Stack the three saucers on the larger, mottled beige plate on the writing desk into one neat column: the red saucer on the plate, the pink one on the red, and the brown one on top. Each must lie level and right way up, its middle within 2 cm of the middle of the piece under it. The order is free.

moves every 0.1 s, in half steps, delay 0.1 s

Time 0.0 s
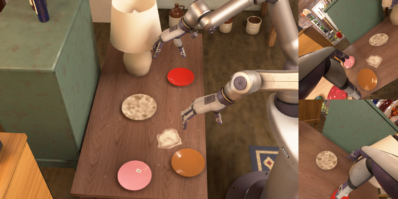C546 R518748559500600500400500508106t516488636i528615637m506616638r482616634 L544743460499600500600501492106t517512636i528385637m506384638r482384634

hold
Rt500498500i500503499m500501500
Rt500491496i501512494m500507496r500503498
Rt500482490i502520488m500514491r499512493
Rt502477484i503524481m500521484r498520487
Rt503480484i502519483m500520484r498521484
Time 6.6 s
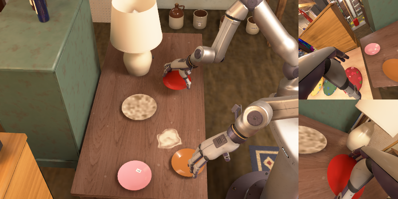C546 R525798569494600500422496563106t518478629i529620635m506624634r482616634 L546743415499600500597501526106t517512636i528385637m506384638r482384634

R419488442
R416496439500498500500
R416498441501498502500
R416498439501496502500
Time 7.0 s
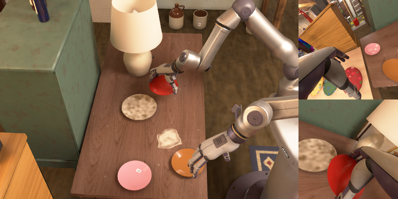C546 R508795556495600500421497562106t517478629i529620635m506624634r482616634 L546743415499600500597501526106t517512636i528385637m506384638r482384634

R416500441
R419504442501498502500t497501500i500491503r500497500
R419510442
R429522449
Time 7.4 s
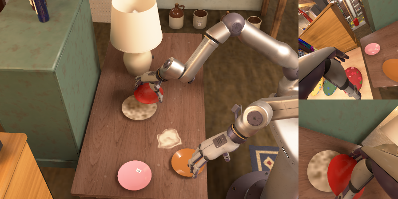C546 R490796543495600500420496560106t517477629i529620635m505624635r482616634 L546743415499600500597501526106t517512636i528385637m505384638r482384634

R443534460
R466540478
R488534492
R498520501
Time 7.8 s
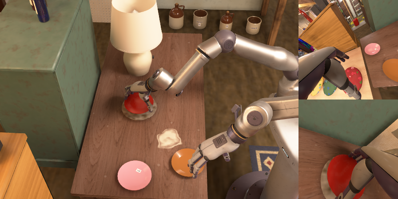C546 R480803536495600500420496560106t516477629i529619635m506623635r482616634 L546743415499600500597501526106t517512636i528385637m505384638r482384634

hold
hold
hold
R501500502500498500500
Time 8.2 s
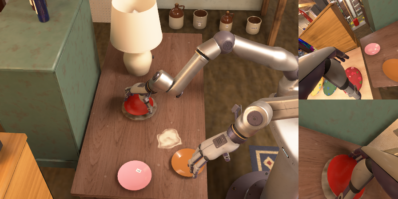C546 R480805536494600500420495560106t516477629i529619635m505623635r482616634 L546743415499600500597501526106t517512636i528385637m505384638r482384634

R502502504t498501500i500491503m500494501r500496501
R501506506
R501508506
R502510505
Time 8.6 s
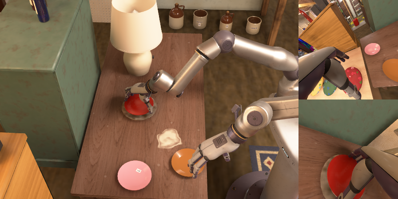C546 R480806537494600500420495559106t517476629i529619635m506623635r482615634 L546743415499600500597501526106t517512636i528385637m506384638r482384634

R502510504
R501510502
R500510500
R500498500
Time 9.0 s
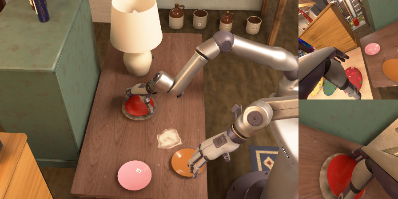C546 R481808538494600500420496559106t517476629i529619635m505623635r482615634 L546743415499600500597501526106t517512636i528385637m506384638r482384634

R500498500
hold
hold
hold
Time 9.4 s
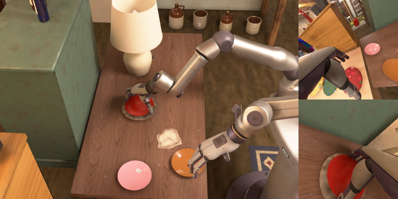C546 R481808538495600500420496560106t516476629i529619635m505623635r482615634 L546743415499600500597501526106t517512636i528385637m505384638r482384634

hold
R500500500t501502501i500494502m500496501r500498501
R500502500t499501500i500498500m500499500r500499500
Rt500500499i500501500m500501500r500501500
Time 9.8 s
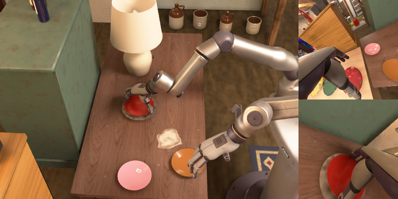C546 R481808538494600500420496560106t517476629i529619635m505623635r482615634 L546743415499600500597501526106t517512636i528385637m505384638r482384634

Rt498499499i500501499m500501499
Rt497498499i500501499m500502499r500502499
Rt499497498i500502498m500502498r500502498
Rt499494496i501506496m500506495r499506496
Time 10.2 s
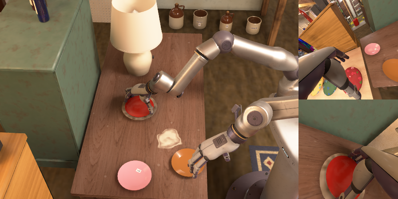C546 R481808538494600500420496560106t516474628i529620634m506625634r482617633 L546743415499600500597501526106t517512636i528385637m505384638r482384634

Rt499489490i501512491m500509492r498515490
Rt501487488i502514489m500512490r498523483
Rt503490491i502514488m500512489r498518486
R500486500i502513488m500510491r498514487
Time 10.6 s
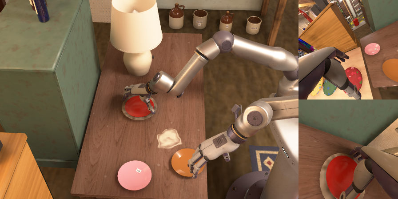C546 R481808538494600500420495560106t514462618i531634624m505636624r480636620 L546743415499600500597501526106t517512636i528385637m505384638r482384634

R500468500m500508492
R502446490
R507432477500498500500
R516434453500490500500
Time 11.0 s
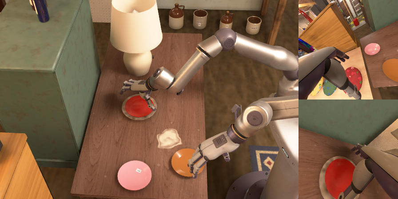C546 R481800536494600500420495559106t517459616i532644614m506645615r479645611 L546743415499600500597501526106t517512636i528385637m505384638r482384634

R523452430498480496500
R529472413499472494500
R530486405499470494500
R530498405498468495500
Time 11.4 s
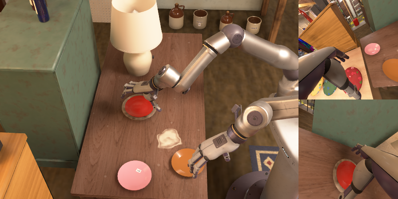C546 R487791521497600499411498546106t517459616i532644614m505646615r479645611 L546743415499600500597501526106t517512636i528385637m505384638r482384634

R531500403498466495500
R532500405499466494500
R530500405499468492500
R530500405497468493500
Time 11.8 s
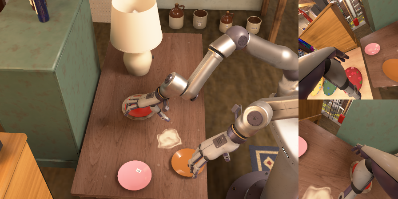C546 R494790500501600498403502522106t517459616i532644614m505646615r479645611 L546743415499600500597501526106t517512636i528385637m505384638r482384634

R532500405498468495500
R532500405498468495500
R530500405498468495500
R529502404498466495500
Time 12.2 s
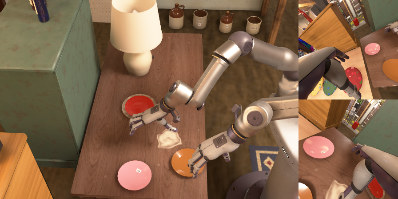C546 R500790479506600498400506498106t517459616i532644614m505646615r479645611 L546743415499600500597501526106t517512636i528385637m505384638r482384634

R529502404498466495500
R530512405499468494500
R530522410499470494500
R524542426498480496500
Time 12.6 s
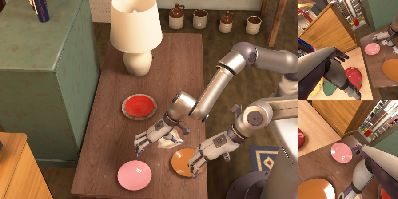C546 R507792459511599499404511474106t517459616i532644614m505646615r479645611 L546743415499600500597501526106t517512636i528385637m506384638r482384634

R515556450
R508558474
R503544492
R500526500
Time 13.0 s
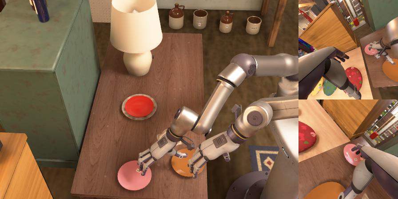C546 R510803449512599499406511468106t517459616i532644614m505646615r479645611 L546743415499600500597501526106t517512636i528385637m506384638r482384634

hold
hold
hold
R499514503499500498500
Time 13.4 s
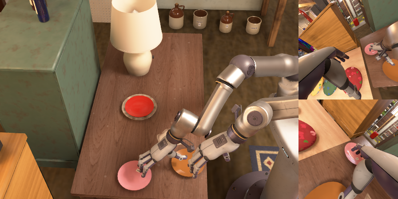C546 R510805449512599499406511468106t517459616i532644614m506646615r479645611 L546743415499600500597501526106t517512636i528385637m505384638r482384634

R499528507
R508534512
R517530512
R526518515
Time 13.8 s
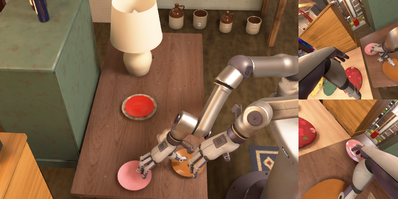C546 R511811451513599499406512468106t517459616i532644614m506646615r479645611 L546743415499600500597501526106t517512636i528385637m506384638r482384634

R535506515499500498500
R541502514
R541502514i500499501
R539502513
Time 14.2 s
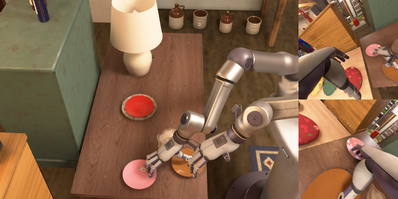C546 R519812454513599499406512468106t517459616i532645613m505646615r479646610 L546743415499600500597501526106t517512636i528385637m506384638r482384634

R531502510i500499501
R520502506
Ri500498502
hold
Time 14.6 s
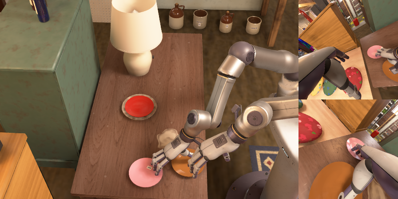C546 R524812456513599498406512468106t517459616i532645614m505646615r479646610 L546743415499600500597501526106t517512636i528385637m506384638r482384634

hold
R500488500
R497472499
R478458495
